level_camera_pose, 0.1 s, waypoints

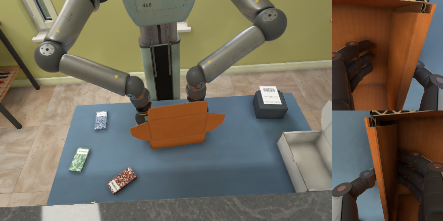R -116 834 576, 6 100 2, 99 -6 13, 24, tips 0 -18 142, 23 23 147, 0 23 146, -23 24 146. L 99 834 602, 9 100 1, 99 -9 13, 50, tips 0 35 145, 23 -34 146, 0 -33 146, -23 -33 146. Base. Camera 858, -4 77 64, 100 6 0
R471709394506600502599494513024t500500500i500500500m500500500r500500500 L525709401509600501599491513050t500500500i500500500m500500500r500500500 B500500500

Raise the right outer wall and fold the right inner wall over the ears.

R471709394503600501599497513000t500516494i500488497m500489497r500489497 L525712401511599503599489513058i500495502m500493502r500492502 B500500501
